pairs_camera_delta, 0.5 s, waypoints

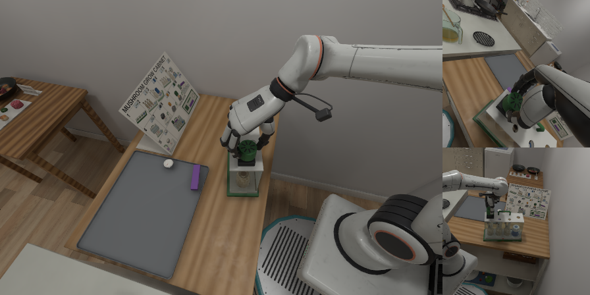R 81 2 609, 5 57 82, -97 22 -9, 48, tips 21 31 176, 34 100 178, 8 100 178, -14 61 80, -31 59 72. Base. Camera 791, -4 -57 -82

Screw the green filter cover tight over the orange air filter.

position x=+1 y=+3 z=+5 rotation rx=+0.0 ry=+0.0 rz=+0.1 grip=-15 thumb thumb_x=+1 thumb_y=+18 thumb_z=-4 index index_x=-1 index_y=-9 index_z=-2 middle middle_x=+0 middle_y=-8 middle_z=-2 ring ring_x=+0 ring_y=+0 ring_z=+0 little little_x=+1 little_y=+0 little_z=+0
